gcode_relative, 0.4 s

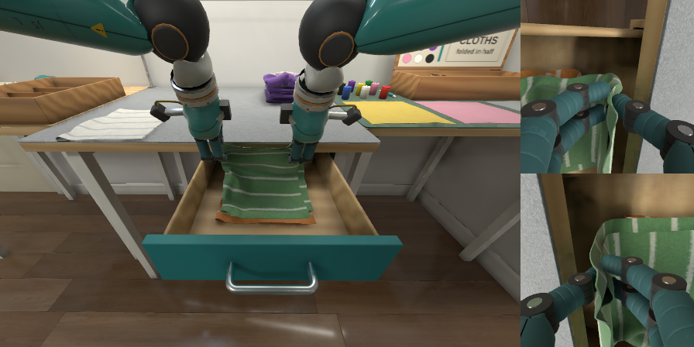R 550 -80 776, 45 0 -89, -89 1 -45, 0, tips 0 -9 146, 12 3 147, -12 3 148. L 550 90 783, 46 0 -89, 89 0 46, 0, tips 0 11 145, 12 -6 146, -12 -5 147. Base. Head 0 35. Camera 190 0 977, 82 0 -57, 0 -100 0

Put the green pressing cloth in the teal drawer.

T1 G91 G1 X-16.7 Y0.0 Z-16.2 A0.0 B-1.5 C0.0 S0.0
T2 G91 G1 X-20.0 Y-0.7 Z-16.5 A0.0 B-1.8 C-0.1 S0.0
